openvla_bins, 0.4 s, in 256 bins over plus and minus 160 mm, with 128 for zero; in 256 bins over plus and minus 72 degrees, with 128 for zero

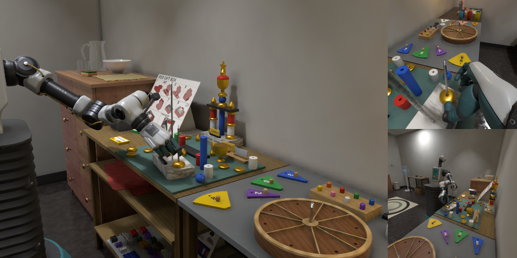R -62 83 1188, 48 71 51, 55 21 -81, 34, tips 15 13 110, 15 81 111, 6 44 73, -10 41 62, -22 41 56. Base. Camera 1210, 0 -96 -27

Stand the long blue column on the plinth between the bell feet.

125 116 122 128 129 128 92 128 128 128 128 128 128 128 128 128 128 128 131 128 128 129 128 128 128
